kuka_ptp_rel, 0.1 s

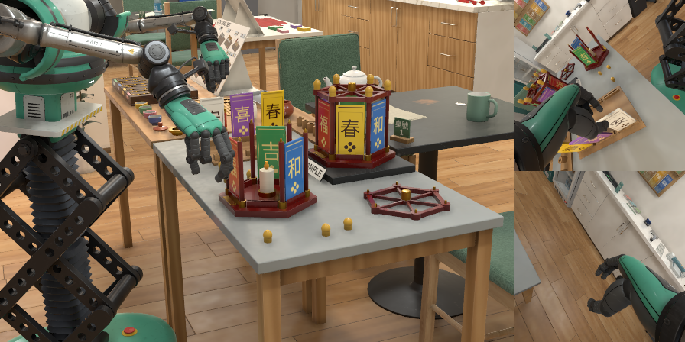R joints -21 107 14 105 65 -52 66, 511 -461 986, 2 -1 -100, 87 -50 2, 50, tips 15 14 124, 24 79 125, 6 80 125, -10 40 66, -22 39 59. L joints 127 121 -119 117 108 -78 -62, 300 418 950, 0 -1 -100, -50 86 0, 10, tips 15 -29 125, 16 -64 125, 7 -44 74, -10 -40 66, -22 -39 60. Torso joints 278. Base. Camera 830 -1666 1398, -18 93 -32, 98 18 -3

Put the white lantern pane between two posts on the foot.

R: GRIP(50.9)
L: PTP_REL {A1 -0.30, A2 -0.04, A3 -0.84, A4 0.11, A5 -0.30, A6 1.02, A7 -0.26}
L: GRIP(9.2)
